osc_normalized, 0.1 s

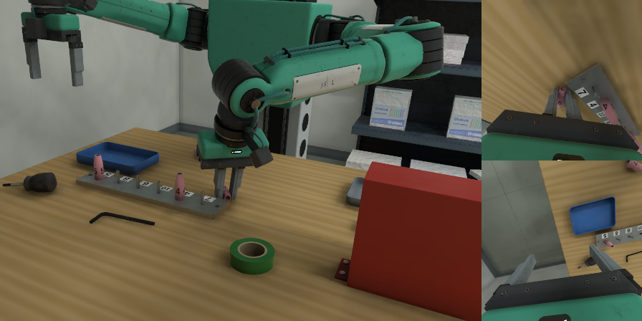R 690 -186 976, 0 0 -100, 0 100 0, 110. L 679 211 814, -21 -20 -96, 70 -72 -1, 16. Camera 1299 543 1137, -84 -42 -35, -46 89 5

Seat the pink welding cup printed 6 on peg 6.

[0.000, 0.000, 0.000, 0.000, 0.000, 0.000, -1.00, 0.004, -0.002, 0.055, 0.000, 0.000, 0.000, 1.00]
